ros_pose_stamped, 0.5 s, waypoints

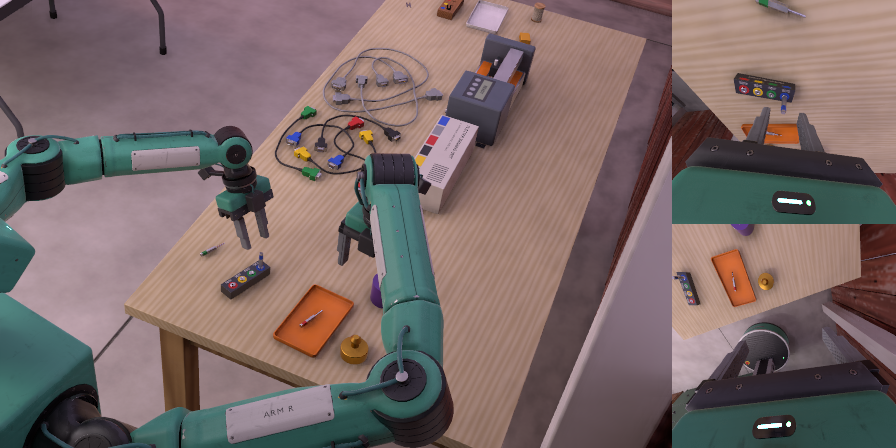R 605 -338 328, 0 0 -100, 0 -100 0, 110. L 750 9 96, -6 -34 -94, 98 -18 0, 40. Camera -363 -778 1396, 65 35 -67, 54 -84 9
right_pose: {position: {x: 0.6054, y: -0.3380, z: 0.3278}, orientation: {x: -1.000, y: 0.000, z: 0.001, w: 0.001}}
right_gripper: {position: 0.1100}
left_pose: {position: {x: 0.7500, y: 0.0094, z: 0.0963}, orientation: {x: 0.756, y: 0.631, z: -0.133, w: 0.114}}
left_gripper: {position: 0.0404}

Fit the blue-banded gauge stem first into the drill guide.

right_pose: {position: {x: 0.6053, y: -0.3381, z: 0.3278}, orientation: {x: -1.000, y: 0.000, z: 0.001, w: 0.000}}
left_pose: {position: {x: 0.7510, y: 0.0238, z: 0.1813}, orientation: {x: 0.756, y: 0.630, z: -0.133, w: 0.114}}
